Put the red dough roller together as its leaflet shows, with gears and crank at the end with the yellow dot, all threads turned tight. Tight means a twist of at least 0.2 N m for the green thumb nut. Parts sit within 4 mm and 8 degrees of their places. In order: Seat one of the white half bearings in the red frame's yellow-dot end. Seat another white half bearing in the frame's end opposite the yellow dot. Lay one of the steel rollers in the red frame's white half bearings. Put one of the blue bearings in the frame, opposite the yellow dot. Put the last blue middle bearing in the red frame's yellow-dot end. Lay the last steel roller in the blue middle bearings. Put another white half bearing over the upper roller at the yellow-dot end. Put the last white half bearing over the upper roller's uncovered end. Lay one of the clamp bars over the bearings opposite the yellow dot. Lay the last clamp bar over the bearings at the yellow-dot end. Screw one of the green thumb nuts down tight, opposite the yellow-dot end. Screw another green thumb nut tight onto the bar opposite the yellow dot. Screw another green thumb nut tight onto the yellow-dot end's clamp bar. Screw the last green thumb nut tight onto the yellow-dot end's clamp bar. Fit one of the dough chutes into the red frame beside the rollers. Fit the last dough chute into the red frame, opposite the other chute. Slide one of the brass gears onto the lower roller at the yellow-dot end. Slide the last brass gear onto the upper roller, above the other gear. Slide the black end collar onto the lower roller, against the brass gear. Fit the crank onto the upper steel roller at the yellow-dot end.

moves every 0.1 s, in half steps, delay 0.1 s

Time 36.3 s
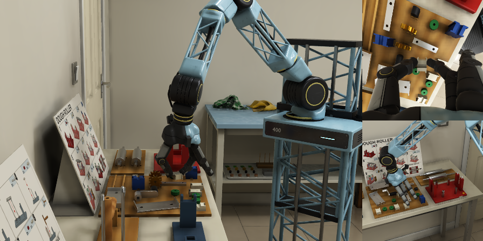C513 R496618600491597523593500536021t500476676i530602674m500520678r470604673e543481666

R498430552500528500500t500508498m500488496
R497450571501538498500t500509497m500486495
R498468587501548498500t500510496m500485494
R497480595501556498500t500511496m500483493
R497486598501560498500
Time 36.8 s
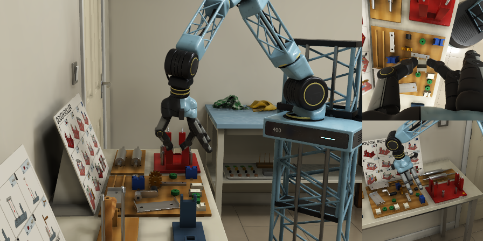C513 R496602614497597525600500510020t500476675i530608670m500519678r470602674e552471678

R499490597501560498500r500506496
R497492598503560500500
R499492597501558498500
R499490597501558498500
R499490599501560498500
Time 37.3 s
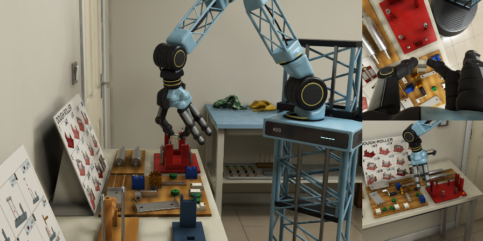C513 R496599637509597524592500461020t500477675i530608670m500519678r470603674e558465688

R499490599501558498500
R497492598501558498500
R497492598500558500500
R499490599500558500500
R502490599501558498500
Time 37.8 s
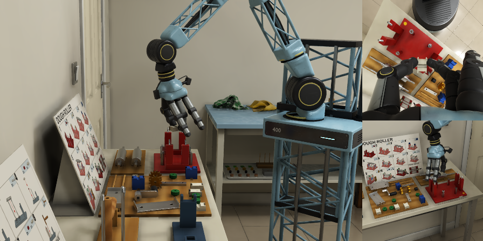C513 R495597665521597514555500416020t500477675i530608670m500519678r470603673e564461698

R499492599501556498500
R498500601501550498500
R501512593501538498500
R500530573503524500500
R500542546502512501500
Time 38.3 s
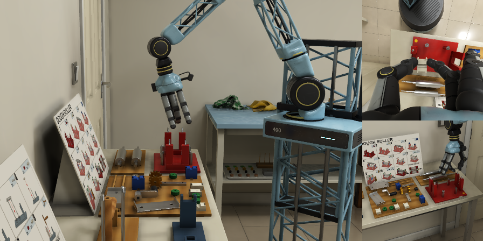C513 R495596691526597503511500401020t500477675i530608670m500519678r470603673e567458707

R500544522500506500500t500509497i500499500m500485494
R501534508t500510497m500483494e479512512
R500522503t500508497m500486495
R500510500t500505498i500495503m500491497
Rt500504499i500494503m500493498
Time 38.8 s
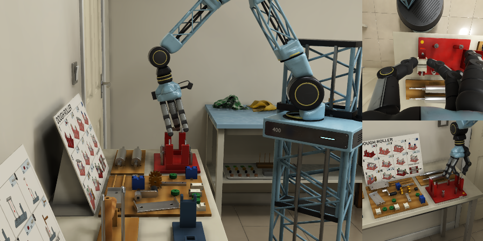C513 R495605698527596501505500400020t500476675i530607671m500519678r470603673e562461710

Rr500506496
hold
Ri500497501
hold
hold
R502502501500500503500
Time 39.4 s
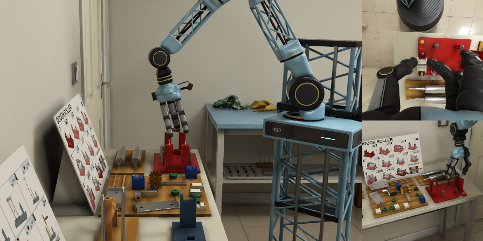C513 R495606698526596501505500400021t500475676i530598675m500520678r470604673e562461710

R503504500499502504500
R503506500
R500508500
R500512500
R501512498
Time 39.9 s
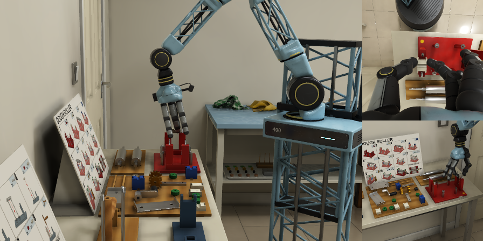C513 R496608698524597501504500400021t500475676i530598675m500520678r470605672e563461710

R501510498
R500510500
R500512500
R500512500
R500512500
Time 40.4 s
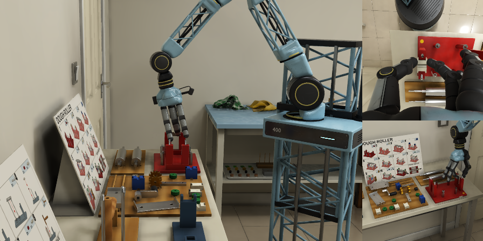C513 R496611697525597501504500400021t500476676i530598675m500520678r470605672e561462710

R500510500
R500512500
R500512500
R502512501
R500510500
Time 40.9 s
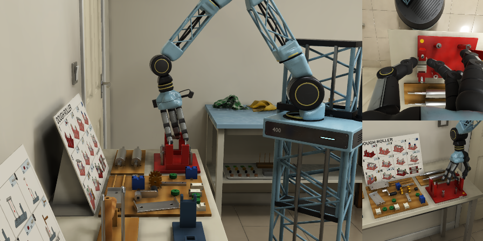C513 R496614697525597501504500400021t500476676i530598675m500520678r470605672e558464710

R500510500
R500512500
R500512500
R501512498
R500510500
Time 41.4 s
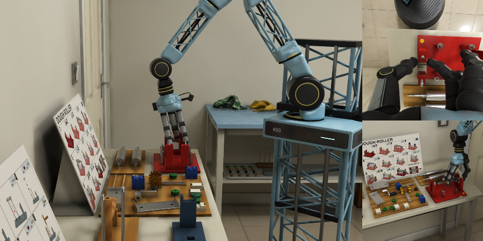C513 R496617697525597501504500400021t500476676i530598675m500520678r470605672e557465710

R500510500
R500512500
R500512500
R500512500
R500510500
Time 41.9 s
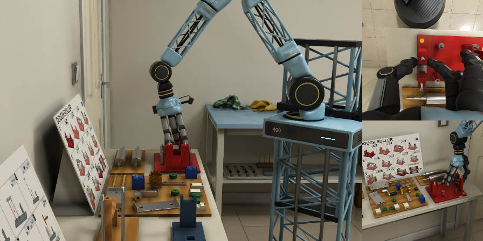C513 R496620697525597501504500400021t500476676i530598675m500520678r470605672e555466710

R502510501
R502510501
R500512500
R500512500
R499512502
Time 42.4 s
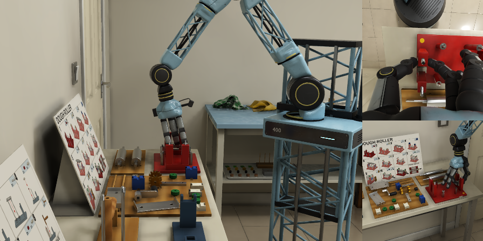C513 R496623697525597501504500400021t500476676i530598675m500520678r470605672e553467710

R500512500
R500510500t500502499m500496499r500503498
Rt500499500m500499500r500501500
Rm500501500
Rt500499500
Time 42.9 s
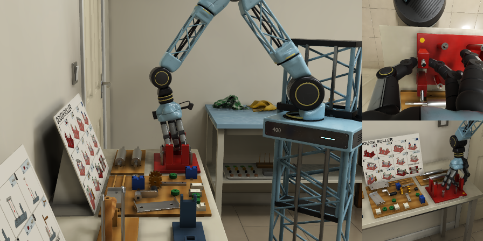C513 R496625698525597501504500400023t500475676i530598675m500520678r470604673e551469711

Rt500499500m500501500r500499500
Rt500498500i500502499m500502500r500501499
Rt500496500m500504500r500502499
Rt500497500i500503498r500503498
Rt500499500i500513492m500503500r500510494
Ri500519488r500513490
